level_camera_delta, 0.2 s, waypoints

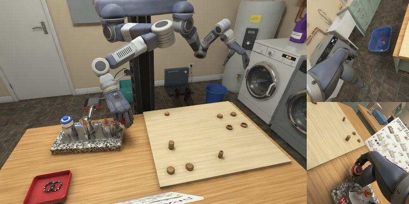R -129 447 536, 0 100 0, 62 0 -78, 35, tips 15 21 124, 24 71 126, 5 70 125, -10 41 58, -21 40 53. L 483 370 953, 0 100 0, -89 0 47, 96, tips 15 12 123, 21 -106 124, 4 -106 125, -13 -107 122, -28 -104 102. Base. Camera 539, -1 55 84, 100 2 0

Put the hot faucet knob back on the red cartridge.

R467463499500500500485t504536488i498481494m500483494r499501499l500500500 L500500500 B500500500
